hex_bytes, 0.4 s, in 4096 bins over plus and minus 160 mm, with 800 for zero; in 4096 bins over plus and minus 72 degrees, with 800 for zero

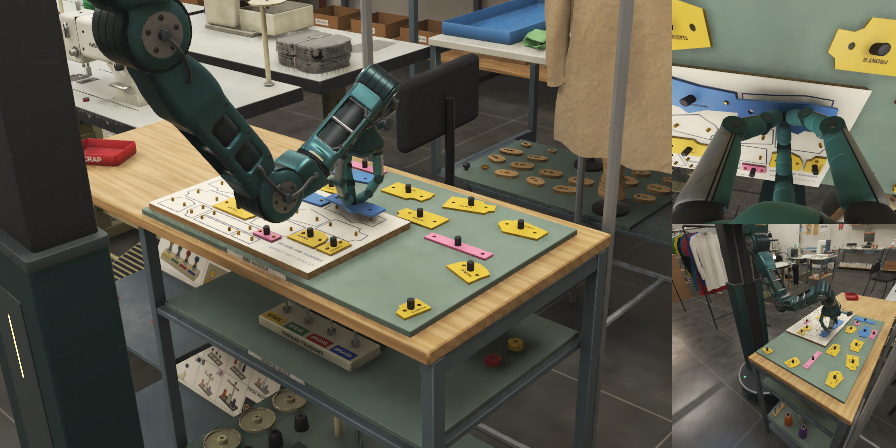R -2 659 1546, -10 99 2, 35 6 -94, 7, tips 0 -11 152, 10 6 152, -11 6 152. Base. Camera 725, -2 42 91, 100 5 0

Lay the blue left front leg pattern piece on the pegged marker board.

8178128B38017EF7F7FFF8007CA81F8448298357C0833833800800800
